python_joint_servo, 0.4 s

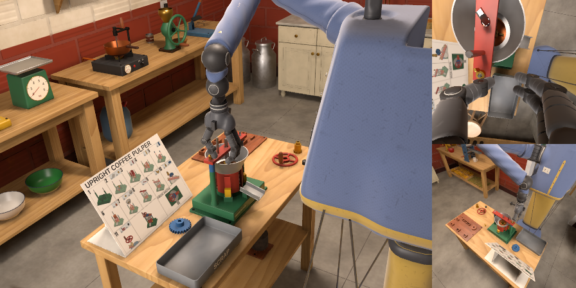R joints 110 27 -120 131 -64 1 7, 545 -85 274, 0 0 -100, -100 -5 0, 39, tips 0 -31 176, 15 31 178, -15 31 178. Torso joints 800. Base. Camera -177 1094 1057, 47 -75 -47, -86 -50 -6
arm.servo_j([1.922, 0.470, -2.091, 2.286, -1.111, 0.009, 0.119])
arm.gripper.move(0.039)
arm.move_thumb(0.000, -0.031, 0.176)
arm.move_index(0.015, 0.031, 0.178)
arm.move_middle(-0.015, 0.031, 0.178)
torso.move(0.800)
base.move(0.000, 0.000, 0.000)

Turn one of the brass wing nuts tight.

arm.servo_j([1.912, 0.469, -2.087, 2.200, -1.112, 0.041, 0.040])
